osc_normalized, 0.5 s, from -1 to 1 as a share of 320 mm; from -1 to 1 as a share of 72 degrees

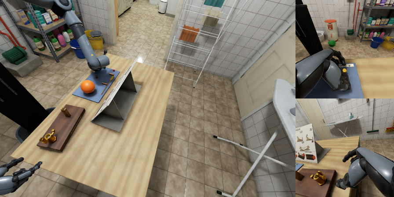R 590 -87 893, -32 70 -64, 93 35 -9, 40, tips 17 7 124, 27 85 125, 6 44 75, -13 40 67. L 239 572 809, -20 54 -82, 83 53 14, 16, tips 17 -23 108, 26 -69 109, 6 -44 75, -13 -40 66. Base. Camera 978 66 1510, -27 56 -78, 81 57 13

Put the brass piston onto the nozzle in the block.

[0.000, 0.000, 0.000, 0.000, 0.000, 0.000, 0.16, 0.000, 0.000, 0.000, 0.000, 0.000, 0.000, 0.000, 0.000, 0.000, 0.000, 0.000, 0.000, -0.004, 0.006, -0.028, 0.000, 0.000, 0.000, 0.66, 0.000, 0.000, 0.000, 0.000, 0.000, 0.000, 0.000, 0.000, 0.000, 0.000, 0.000, 0.000, 0.000, 0.000, 0.000]
